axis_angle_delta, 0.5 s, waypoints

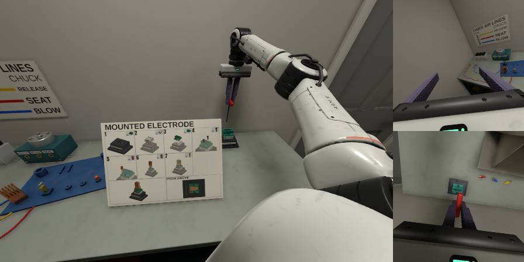R 489 -600 1131, 2 0 -100, 59 81 1, 15. L 399 490 1340, 94 21 -26, 11 -93 -34, 128. Base. Head -42 34. Camera 136 -59 1374, 62 -55 -56, -67 -74 0

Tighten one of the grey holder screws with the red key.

right position: -0.4 -0.6 -3.5; rotation: -0.10 0.96 0.25 1.1; gripper: 0.0
left position: 0.0 0.0 0.0
base: 0.0 0.0 0.0
head: 0.1 0.0
